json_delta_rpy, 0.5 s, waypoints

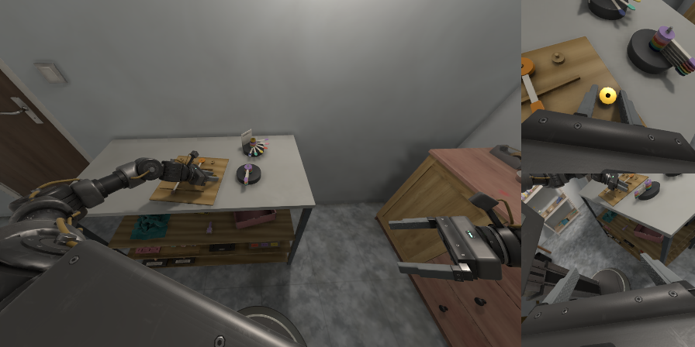R 381 -202 247, -6 83 -56, 97 -9 -24, 110. L 576 442 27, 67 -32 -67, -44 -90 0, 36. Camera 126 29 630, 65 25 -72, 36 -93 0

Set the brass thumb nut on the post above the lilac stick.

{"right": {"position": {"x": -0.3, "y": -0.1, "z": 0.0}}, "left": {"position": {"x": -0.9, "y": -0.1, "z": -1.1}, "rotation": {"roll": 0.1, "pitch": 0.0, "yaw": 0.0}, "grip": 0.30}}
